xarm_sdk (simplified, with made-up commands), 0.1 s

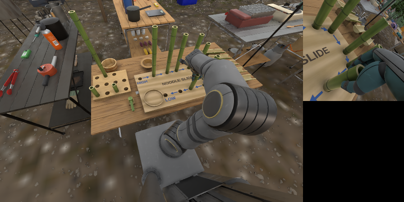R 351 -256 128, 0 -2 -100, 22 -98 2, 22, tips 13 21 104, 18 56 105, 3 56 105. Base. Head -17 59. Camera 4 138 593, 50 -15 -85, -29 -96 0
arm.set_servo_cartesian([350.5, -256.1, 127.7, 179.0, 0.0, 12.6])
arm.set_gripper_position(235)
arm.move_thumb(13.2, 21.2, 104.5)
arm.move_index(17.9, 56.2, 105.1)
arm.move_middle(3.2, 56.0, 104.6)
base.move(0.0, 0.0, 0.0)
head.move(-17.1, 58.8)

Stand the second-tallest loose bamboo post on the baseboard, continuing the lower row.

arm.set_servo_cartesian([350.6, -256.1, 126.9, 179.0, 0.0, 12.6])
arm.set_gripper_position(284)
arm.move_thumb(13.3, 18.5, 104.5)
arm.move_index(18.0, 58.8, 105.2)
arm.move_middle(3.2, 59.0, 104.7)
base.move(0.0, 0.2, 0.0)
head.move(-17.0, 58.8)
